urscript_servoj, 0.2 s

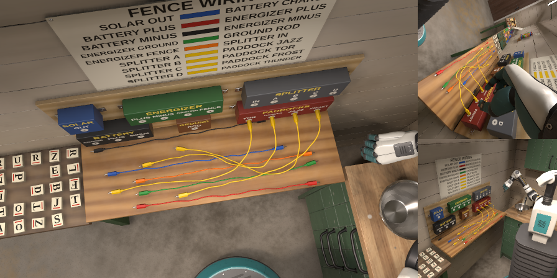R joints 47 64 83 101 -109 -86, 456 -486 306, 45 2 -89, -4 100 1, 14, tips 15 26 124, 15 67 125, 6 43 74, -10 40 66, -22 39 60. Torso joints 428. Base. Camera 372 12 1293, 25 -9 -96, -35 -94 0
servoj([0.8278, 1.1102, 1.4413, 1.7699, -1.8974, -1.5035])
rq_move(219)
set_thumb([0.015, 0.026, 0.124])
set_index([0.015, 0.067, 0.125])
set_middle([0.006, 0.043, 0.074])
set_ring([-0.010, 0.040, 0.066])
set_little([-0.022, 0.039, 0.060])
set_torso([0.428])
set_base([0.000, 0.000, 0.0000])

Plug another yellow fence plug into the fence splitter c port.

servoj([0.6635, 1.1565, 1.4911, 1.8635, -1.7917, -1.5573])
rq_move(237)
set_thumb([0.015, 0.031, 0.124])
set_index([0.015, 0.063, 0.125])
set_little([-0.021, 0.039, 0.060])
set_base([0.000, 0.000, -0.0001])
